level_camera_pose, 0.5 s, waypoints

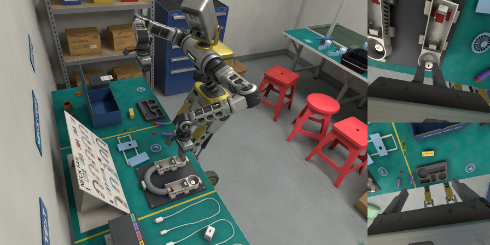R -155 721 1201, 0 100 0, -44 0 90, 110. L 61 925 839, 0 100 0, -44 0 90, 19. Base. Camera 983, 5 65 76, 100 -8 0
R461680550500600500456500590110 L515731460500600500456500590019 B500500500

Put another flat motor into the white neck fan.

L515734460500600500456500590010
